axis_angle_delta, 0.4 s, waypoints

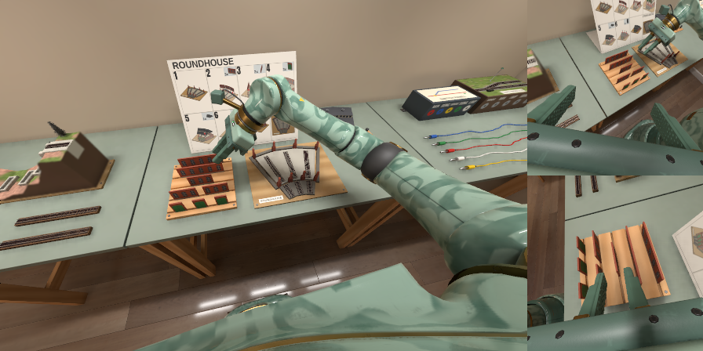R 505 16 130, 4 69 -72, 100 -6 0, 26. L 337 347 324, 54 -54 -64, -71 -70 -1, 110. Base. Camera 142 -19 476, 59 -16 -79, -25 -97 0

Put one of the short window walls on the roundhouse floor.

right position: 0.2 6.6 -7.5; rotation: -0.28 0.84 0.47 0.1
left position: 0.0 0.0 0.0
base: 0.0 0.0 0.0
